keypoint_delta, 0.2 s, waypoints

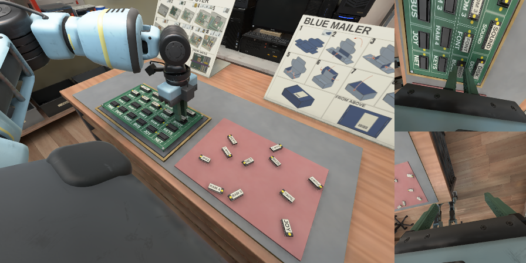R 440 127 -42, 0 100 0, 77 0 -63, 110. L -52 354 411, 0 100 0, 63 0 78, 15. Base. Head 39 46. Camera 410, 0 73 69, 100 0 0

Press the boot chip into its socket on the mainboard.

R500500500 L500507500496500495504500505 E500500
